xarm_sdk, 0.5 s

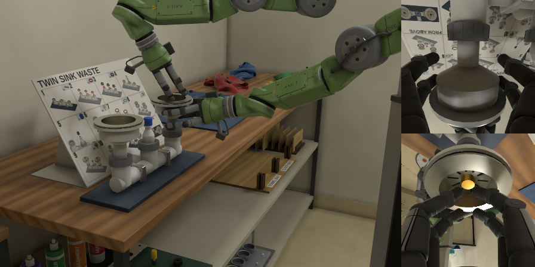R 499 -337 203, -47 4 -88, -8 -100 0, 13, tips 18 -14 147, 18 14 147, -18 14 146, -18 -15 146. L 505 -334 145, 80 -56 -21, 58 82 0, 82, tips 18 49 147, 18 -49 147, -18 -52 146, -18 52 146. Base. Camera 836 884 492, -30 -90 -31, -95 32 0
right.set_servo_cartesian([498.8, -337.3, 203.3, -179.8, 27.9, -4.7])
right.set_gripper_position(85)
right.move_thumb(18.5, -14.4, 146.9)
right.move_index(18.4, 14.2, 146.7)
right.move_middle(-18.4, 14.5, 146.4)
right.move_ring(-18.4, -14.7, 146.5)
left.set_servo_cartesian([504.6, -334.0, 144.7, 179.2, 78.1, 144.0])
left.set_gripper_position(555)
left.move_thumb(18.4, 49.3, 146.7)
left.move_index(18.4, -49.0, 146.8)
left.move_middle(-18.4, -51.5, 146.3)
left.move_ring(-18.4, 51.9, 146.5)
base.move(0.0, 0.0, 0.0)

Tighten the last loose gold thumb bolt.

right.set_servo_cartesian([499.3, -338.3, 198.9, -180.1, 27.6, -3.4])
right.set_gripper_position(84)
right.move_thumb(18.5, -13.7, 146.3)
right.move_index(18.4, 14.4, 146.8)
right.move_middle(-18.4, 14.9, 146.4)
right.move_ring(-18.4, -14.9, 146.5)
left.set_servo_cartesian([505.0, -334.3, 144.8, 178.9, 78.1, 143.7])
left.set_gripper_position(557)
left.move_thumb(18.4, 49.4, 146.6)
left.move_index(18.4, -48.8, 146.1)
left.move_middle(-18.4, -9.5, 139.7)
left.move_ring(-18.4, 9.7, 139.3)
base.move(0.1, 0.0, 0.0)
